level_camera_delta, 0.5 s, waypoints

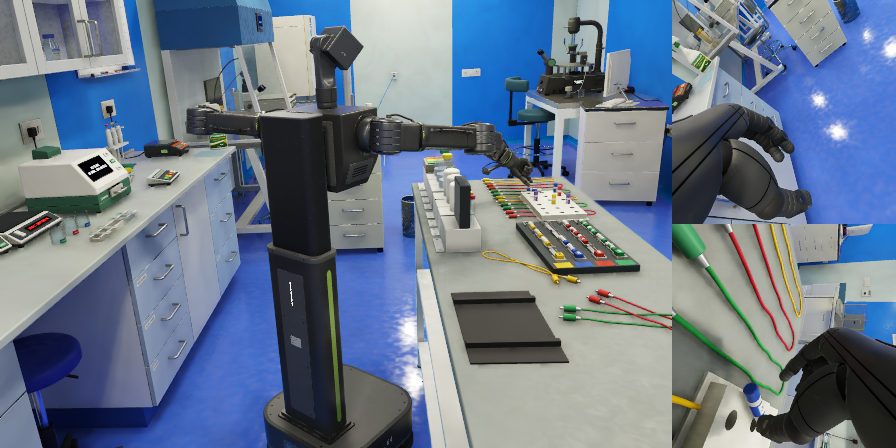R 671 559 2007, 59 74 -32, 47 0 88, 24, tips 12 14 105, 12 64 105, 5 37 62, -8 33 56, -18 33 50. L -286 480 2263, -1 100 0, 10 0 -99, 36, tips 13 -15 105, 20 -64 105, 6 -64 105, -8 -34 55, -18 -33 50. Base. Camera 614, -2 32 95, 100 6 0

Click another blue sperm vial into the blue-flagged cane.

R501503498500499500501t500500500i500500500m500500500r500500500l500500500 L500500500500500500500t500500500m500499500r500500500l500500500 B500500500
